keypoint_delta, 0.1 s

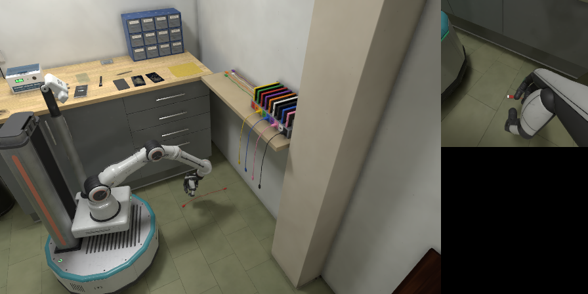R -242 1541 1427, -17 90 -40, -52 27 81, 14, tips 24 41 155, 25 92 157, 9 62 105, -14 57 93, -31 55 84. Base. Camera 1728, -1 61 79, 100 1 0

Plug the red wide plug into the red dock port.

R491534495504512526503504517t500500500i501499500m500500500r500500500l500500499
